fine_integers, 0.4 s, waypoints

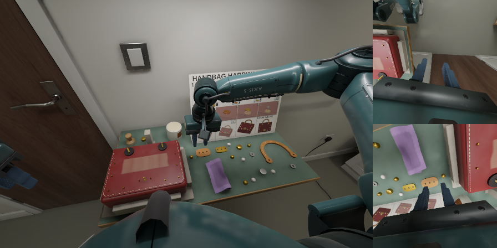R 405 -119 100, 0 0 -100, 2 100 0, 30. L 306 350 173, 1 0 -100, 16 99 1, 39. Base. Head -10 43. Camera 111 -15 482, 72 -13 -68, -18 -98 0
40503,-11875,10046,-292,-31369,11,2977,30642,34986,17257,2486,31259,80,3862,0,0,0,-1762,7506

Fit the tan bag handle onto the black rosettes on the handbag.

38881,-25952,6667,-778,-31361,82,2977,30641,35007,17257,2485,31258,96,3862,-12,-6,0,-1759,7505
